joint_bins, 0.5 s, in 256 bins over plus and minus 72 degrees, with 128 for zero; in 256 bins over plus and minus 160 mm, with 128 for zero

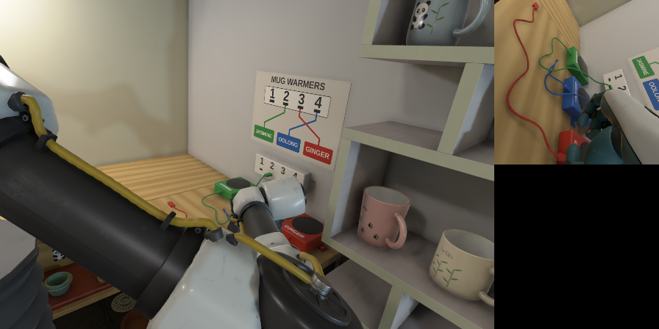R joints -12 63 108 45 -29 -15, 482 -460 81, 39 -27 -88, 82 54 20, 14, tips 17 26 106, 18 68 108, 6 44 74, -10 40 66, -21 39 59. Torso joints 297. Base. Camera -142 -464 472, 93 12 -35, 16 -98 8

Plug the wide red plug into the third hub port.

123 122 139 93 118 188 39 128 128 128 128 128 128 128 128 128 128 128 128 128 128 128 128 128 128 128
